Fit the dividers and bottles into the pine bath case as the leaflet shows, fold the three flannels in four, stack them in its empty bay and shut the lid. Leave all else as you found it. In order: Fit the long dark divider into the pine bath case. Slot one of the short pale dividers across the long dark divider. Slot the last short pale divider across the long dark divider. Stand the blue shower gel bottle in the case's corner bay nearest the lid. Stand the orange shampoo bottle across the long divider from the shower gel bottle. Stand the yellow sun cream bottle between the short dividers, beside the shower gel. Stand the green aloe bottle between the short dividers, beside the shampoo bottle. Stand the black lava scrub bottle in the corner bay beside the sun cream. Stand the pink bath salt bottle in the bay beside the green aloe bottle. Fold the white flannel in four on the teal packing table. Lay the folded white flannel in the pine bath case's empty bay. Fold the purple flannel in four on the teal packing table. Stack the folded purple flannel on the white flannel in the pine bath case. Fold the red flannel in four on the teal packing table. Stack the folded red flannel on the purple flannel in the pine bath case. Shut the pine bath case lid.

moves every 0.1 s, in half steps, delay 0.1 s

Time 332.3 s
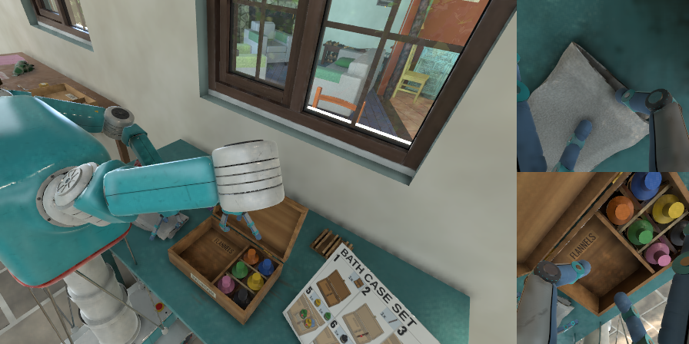C537 R492652377500600500441500419040t500474623i596500609m500527623r404500608e498556319 L431697410500600500588500453039t500526623i596500608m500474623r404500608e381617456

L499502498
hold
L499500498
hold
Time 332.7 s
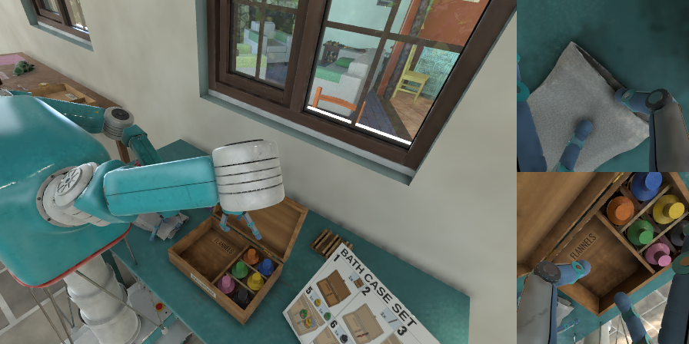C537 R492652378500600500441500419040t500474623i596500609m500527623r404500608e498556319 L431698410500600500588500453039t500526623i596500608m500474623r404500608e381617456

hold
L499500498t500495500m500505500
hold
L499502498t500495500
Lt500495500m500505500
Lt500495500m500505500
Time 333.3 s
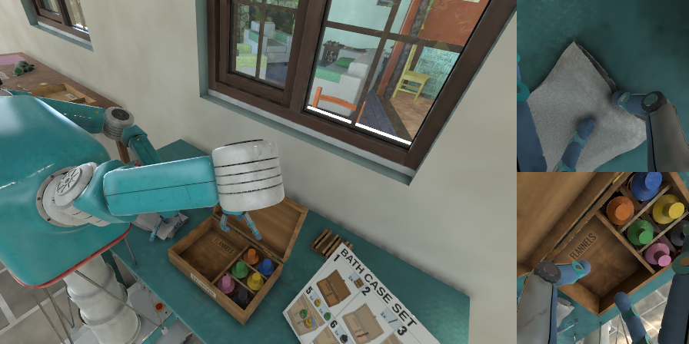C537 R492652378500600500441500419040t500474623i596500609m500527623r404500608e498556319 L431698410500600500588500453031t500521623i596500608m500478623r404500608e381617456

L500502500t500495500
Lt500495500m500505500
Lt500495500m500505500
Lt500495500
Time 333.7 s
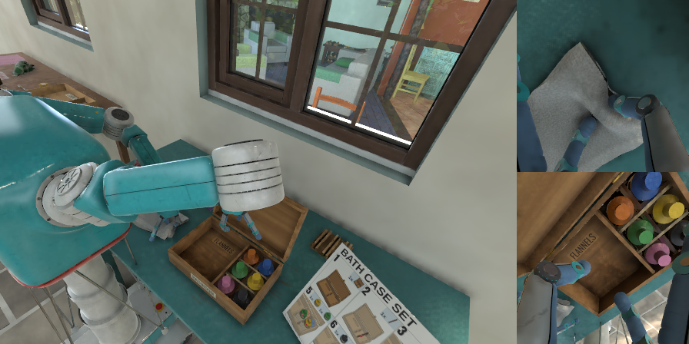C537 R492652378500600500441500419040t500474623i596500609m500527623r404500608e498556319 L431698410500600500588500453021t500516623i596500608m500481623r404500608e381617456

Lt500495500m500505500
Lt500495500m500505500
Lt500495500m500501500
Lt500494500m500499500
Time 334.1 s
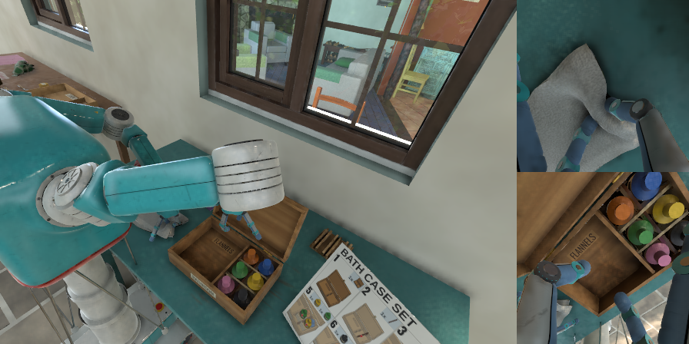C537 R492652378500600500441500419040t500474623i596500609m500527623r404500608e498556319 L431698410500600500588500453013t500511624i596500608m500484623r404500608e381617456

L500502500t500494500
Lt500493499
Lt500493496i499500501m500508497r501500501
Lt500486490i496500504m500520490r504500504
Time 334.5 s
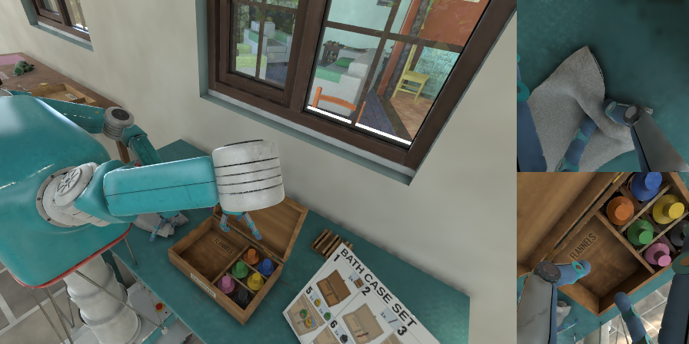C537 R492652378500600500441500419040t500474623i596500609m500527623r404500608e498556319 L431698410500600500588500453011t500507625i596500608m500482623r404500608e381617456

Lt500479484i495500504m500530481r505500504
Lt500479484i495500504m500530480r505500504
Li495500504r505500504
Li495500504r505500504
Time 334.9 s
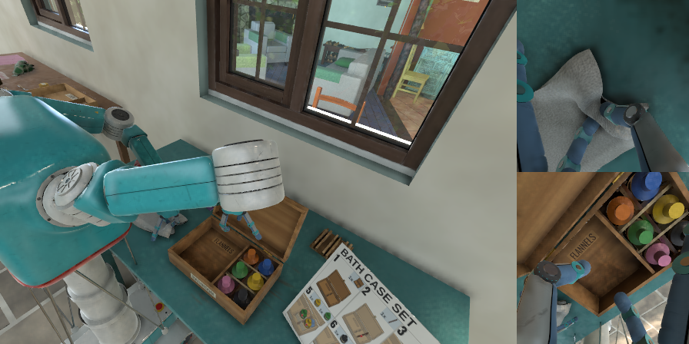C537 R492652378500600500441500419040t500474623i596500609m500527623r404500608e498556319 L431698410500600500588500453003t500504622i591500612m500488621r409500613e381618456

Li495500504r505500504
L500502500i494500504r506500504
Li495500504r505500503
hold
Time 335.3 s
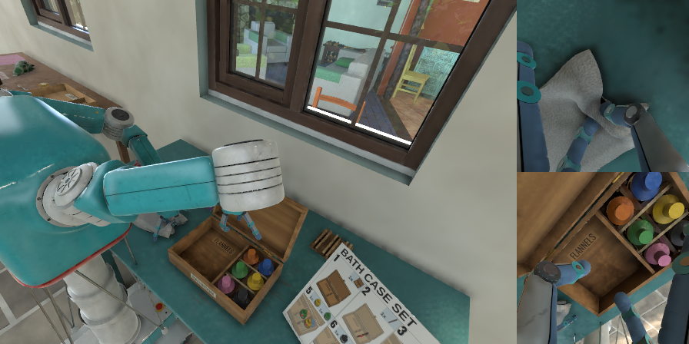C537 R492652378500600500441500419040t500474623i596500609m500527623r404500608e499556319 L431698410500600500588500453003t500504622i586500617m500488621r414500617e381618456

Li496500502r504500502
Li498500501r505500502
Lr505500502
Li498500501r505500502
Lr504500502
hold
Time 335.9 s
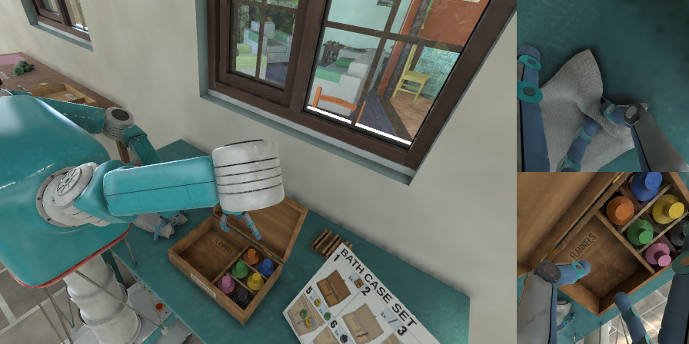C537 R492652378500600500441500419040t500474623i596500609m500527623r404500608e499556319 L431698410500600500588500453003t500504622i581500620m500488621r423500621e381618455

Li498500501
L498504501i498500501
L498502501i498500501
Li498500501
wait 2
Li499500500
hold
Li499500500
Li498500501
L500498500
hold
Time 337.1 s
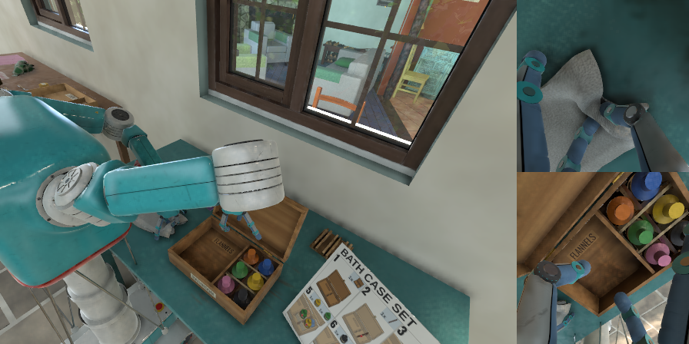C537 R492652378500600500441500419040t500474623i596500609m500527623r404500608e498556319 L431698410500600500588500453003t500504622i576500621m500488621r425500622e381618456

L498494501499500496500
L497488503496498493500
L495480504494496489500m500526482
L494474505493496485500
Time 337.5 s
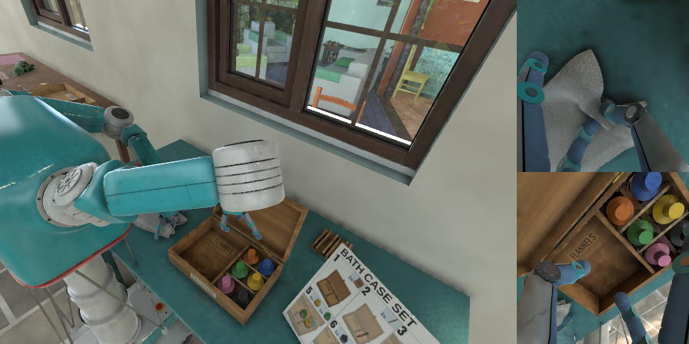C537 R492652378500600500441500419040t500474623i596500609m500527623r404500608e499556319 L431697410503600499588497453003t500504622i575500622m500488621r425500622e380617457

L492470506492496484500
L492468506490496482500
L489468506491496479500
L485470507489498478500
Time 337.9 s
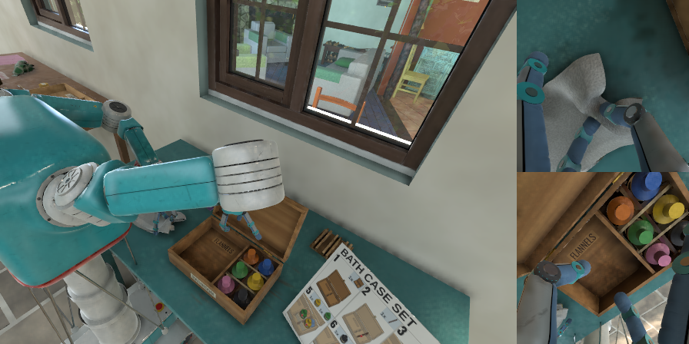C537 R492652378500600500441500419040t500474623i596500609m500527623r404500608e498556319 L430691412514599493589484456002t500504622i575500622m500489621r425500622e375615465

L482472507489500478500
L482472507489500478500
L482474507489500478500
L481476508489500478500
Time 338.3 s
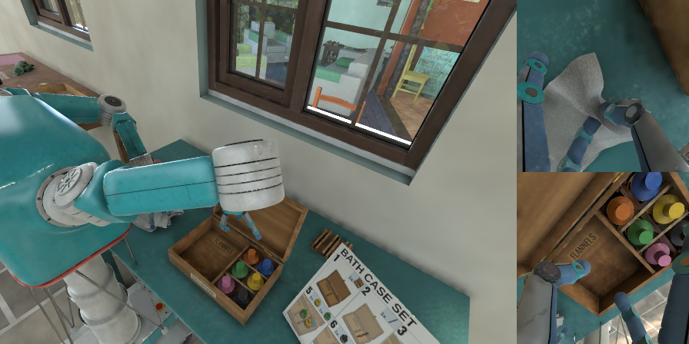C537 R492652378500600500441500419040t500474623i596500609m500527623r404500608e498556319 L427685413531594486585466459002t500505623i575500622m500489620r425500622e366614474

L478478508489500478500
L475478510489500478500
L473482511489500478500
L470486511489500478500
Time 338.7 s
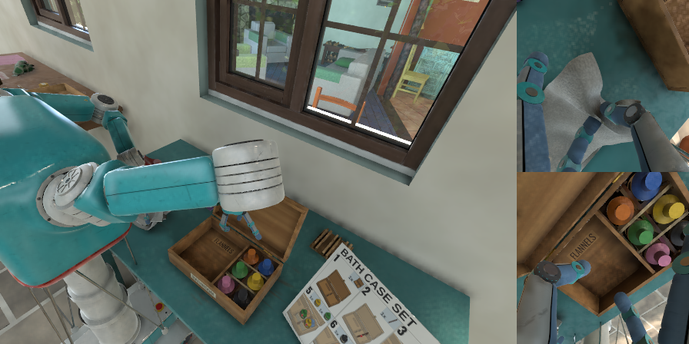C537 R492652378500600500441500419040t500474623i596500609m500527623r404500608e498556319 L423681415546586479578449463002t500505623i575500622m500489620r425500622e354617481

L470488511489500480500
L470490511490500482500
L475490510493500482500
L479492509493500485500
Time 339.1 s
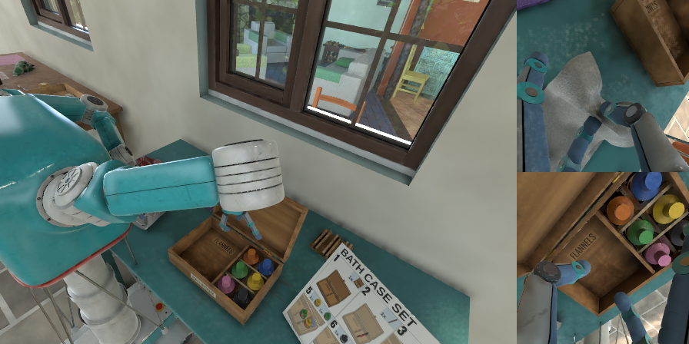C537 R492652378500600500441500419040t500474623i596500609m500527623r404500608e498556319 L417678418558577472569436467002t500505623i575500622m500490620r425500622e339622486

L484494505494500489500
L490496503498500494500e480502504
L496496501499500496500
hold
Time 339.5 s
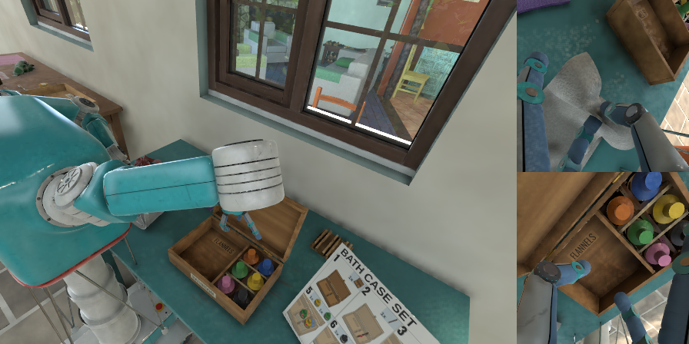C537 R492652378500600500441500419040t500474623i596500609m500527623r404500608e499556319 L414677419564570470564429470002t500505623i575500622m500490620r425500622e331624487

hold
hold
L497498500
L494500502499500498500
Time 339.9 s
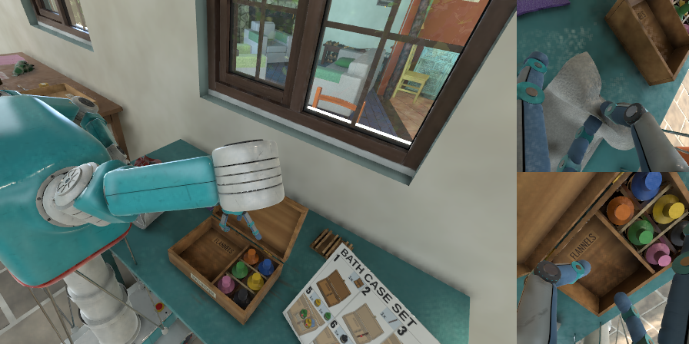C537 R492652378500600500441500419040t500474623i596500609m500527623r404500608e499556319 L414677419565570470563428470002t500505623i575500622m500490620r425500622e330624487

L490502503497502497500
L484504505498502494500e466516497
L478506508496500493500e447530492
L474508509495500491500e435536486
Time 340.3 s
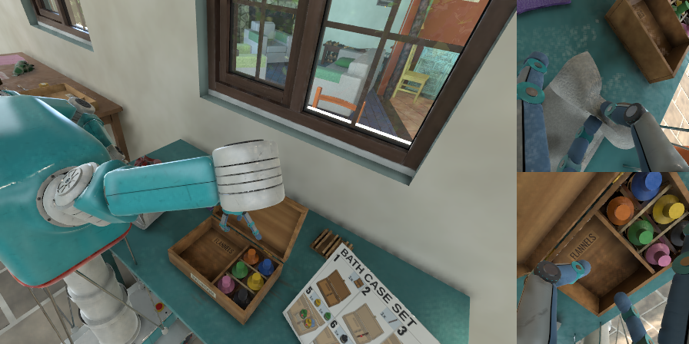C537 R492652378500600500441500419040t500474623i596500609m500527623r404500608e498556319 L411678420567567468561426471002t500506623i575500622m500490620r425500622e326626487

L470510511496500488500e431532484
L470510511496500488500e429528483
L472510513494500489500e432526480
L472512513494500489500e435522478
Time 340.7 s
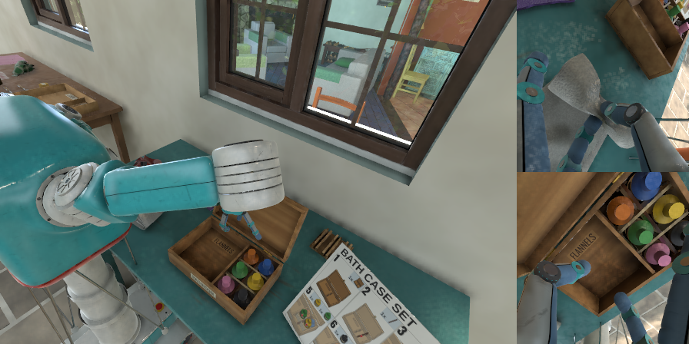C537 R492652378500600500441500419040t500474623i596500609m500527623r404500608e498556319 L406680423572561466555421474002t500506623i575500622m500490620r425500622e312632484

L473516511494500489500e443518477
L475518510495500491500e450516476
L476520509495500491500e457514479
L478522508496500493500e461512480
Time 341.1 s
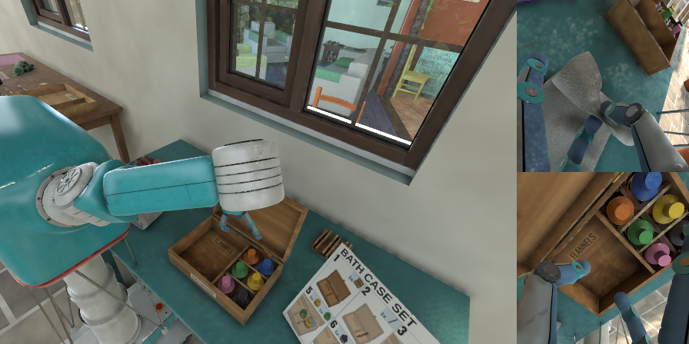C537 R492652378500600500441500419040t500474623i596500609m500527623r404500608e498556319 L400684426576554463549416477002t500506623i575500622m500490620r425500622e299636480

L479522506496500493500e468510483
L481520508496500493500e472508484
L485516507498500494500e480506488
L488512504499500496500e487502493
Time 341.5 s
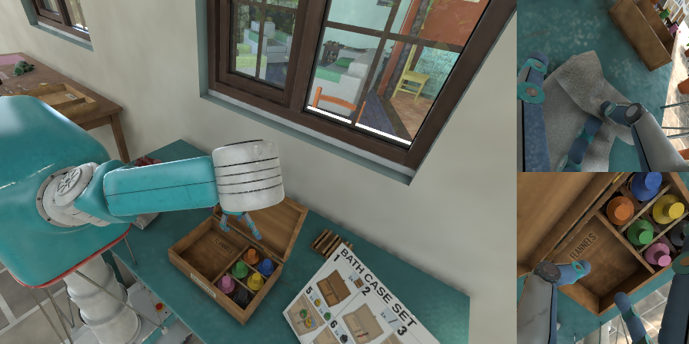C537 R492652378500600500441500419040t500474623i596500609m500527623r404500608e498556319 L396688428579549462544413479002t500506623i575500622m500490619r425500622e292638476

L491508502e491502495
L494506502499500498500e493502495
hold
hold
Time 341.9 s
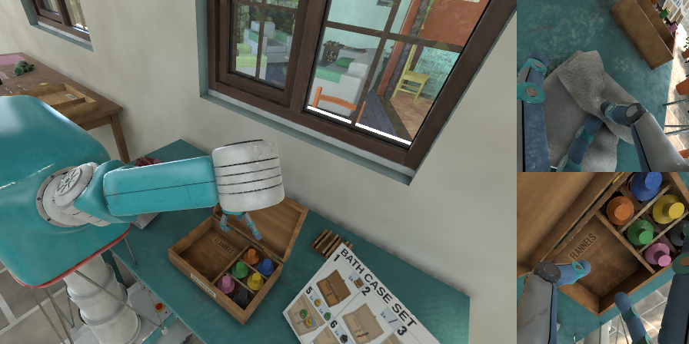C537 R492652378500600500441500419040t500474623i596500609m500527623r404500608e498556319 L395690428580547462543412480002t500506623i575500622m500490619r425500622e290639475

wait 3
L497496500
L493496501
L491498502
L494498502e492502496
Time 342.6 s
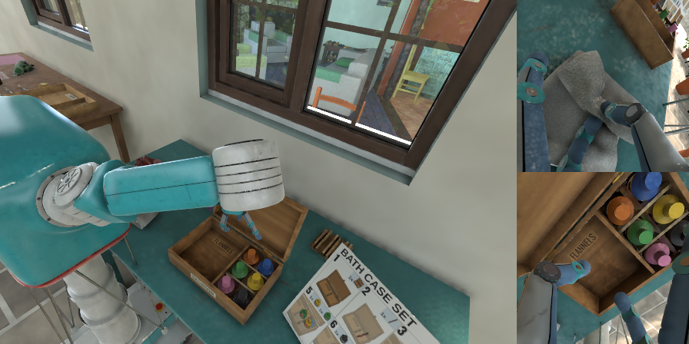C537 R492652378500600500441500419040t500474623i596500609m500527623r404500608e499556319 L394690429580547462543412480002t500506623i575500622m500490619r425500622e289638475

L496498501
hold
hold
hold
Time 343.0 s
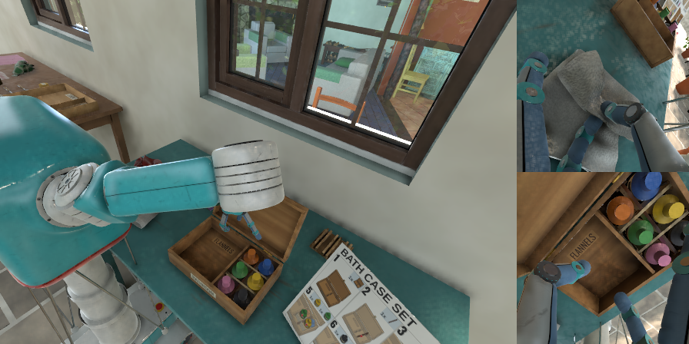C537 R492652378500600500441500419040t500474623i596500609m500527623r404500608e498556319 L393690429579547462543412480002t500506623i575500622m500490619r425500622e288639474

Li501500499m500523484
Lt500488490i506500497m500514491r494500497
Lt500508498i514500492m500496500r486500492
Lt500518500i519500488m500482504r486500492
Lt500522500i516500489m500478504r489500493
Lt500519501m500480504r490500493
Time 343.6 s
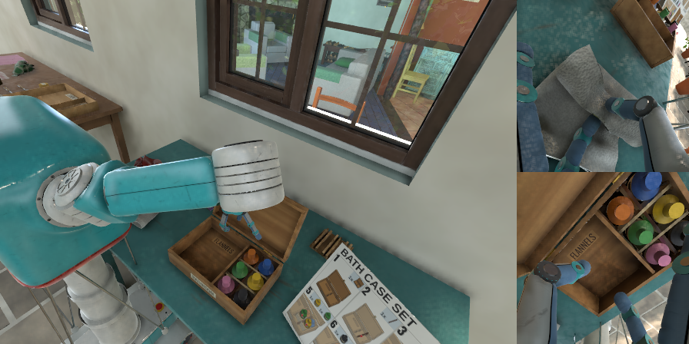C537 R492652378500600500441500419040t500474623i596500609m500527623r404500608e498556319 L393690429580547462542412480020t500517623i589500614m500483621r413500615e288639474

Lt500509500m500491501r492500494
Lt500502500i502500498
Lm500497500
Lm500496501
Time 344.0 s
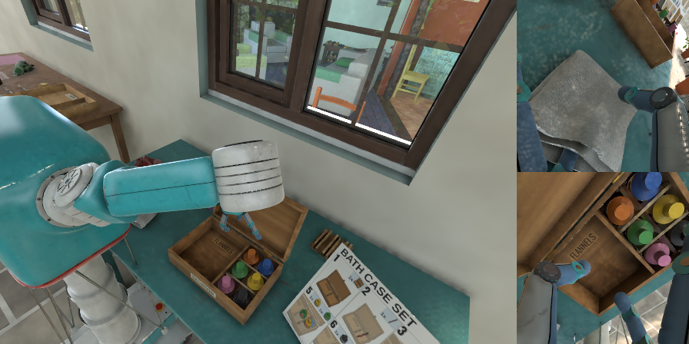C537 R492652378500600500441500419040t500474623i596500609m500527623r404500608e498556319 L394690429580547462542412480044t500530623i596500609m500473623r404500609e288638474

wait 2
L496498501m500496501
L493496504
L487494506
L481490508501500502500
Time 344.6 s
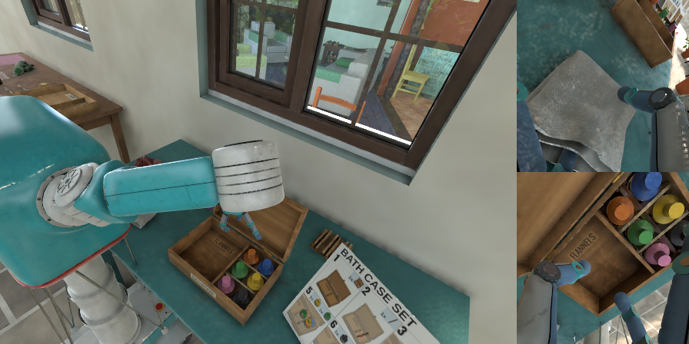C537 R492652378500600500441500419040t500474623i596500609m500527623r404500608e498556319 L393690429580547462542412480045t500529623i596500608m500471623r404500609e287638474

L475486513m500497500
L470482517501500502500
L467480519502500506500m500501500
L465478521504500507500
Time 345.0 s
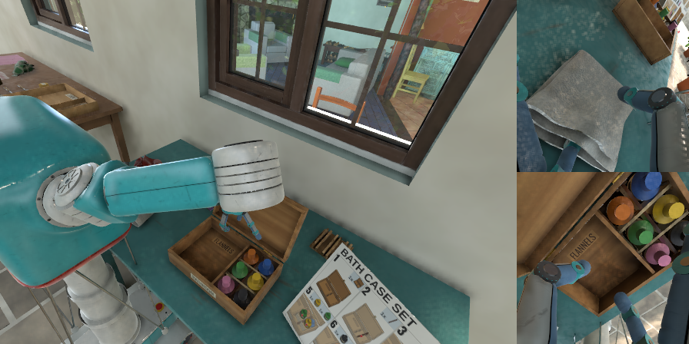C537 R492652378500600500441500419040t500474623i596500609m500527623r404500608e498556319 L387687433579549462544413479048t500529623i596500608m500468624r404500609e283632476

L468476524506500511500m500503500
L470476527507500515500
L472474528508500519500
L474472529511500522500
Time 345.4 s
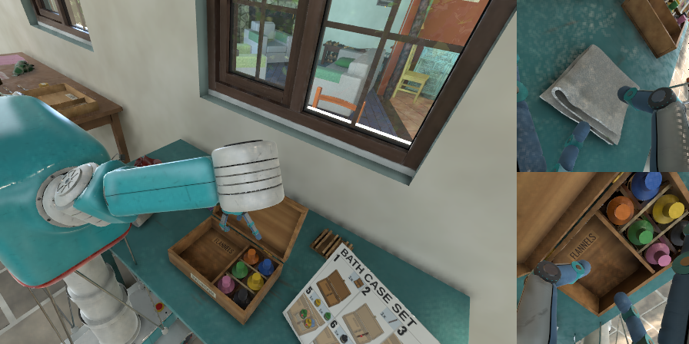C537 R492652378500600500441500419040t500474623i596500609m500527623r404500608e498556319 L380683438574558465552418475045t500529623i596500608m500471624r404500609e279622479

L477472529512500524500
L480474526511500522500e508448519
L484480521510500518500
L487484519507500515500
